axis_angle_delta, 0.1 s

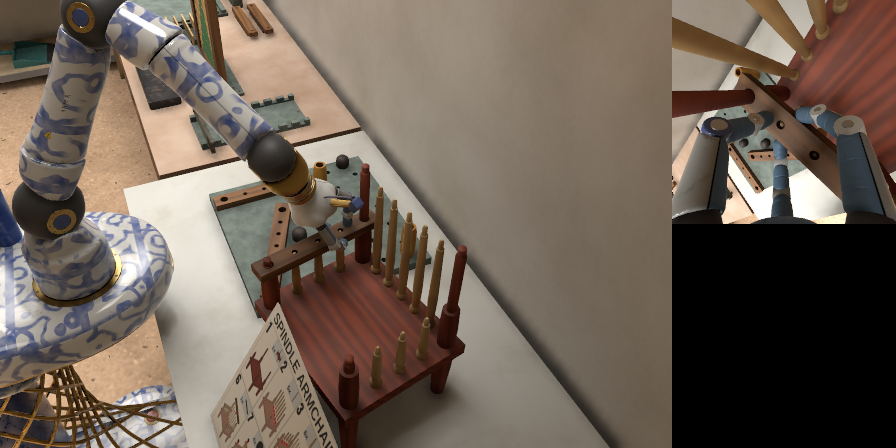R 530 -131 261, 47 10 -87, -84 -23 -48, 35, tips 0 -22 145, 24 10 146, -26 9 146. Base. Camera 222 -918 1064, 26 68 -68, 93 -37 -1

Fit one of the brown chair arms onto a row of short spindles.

position: 0.0 0.0 0.4; gripper: 4.9; thumb: 0.0 -1.1 0.2; index: 0.5 0.6 0.1; middle: -0.3 0.6 0.1
base: 0.0 0.0 0.0
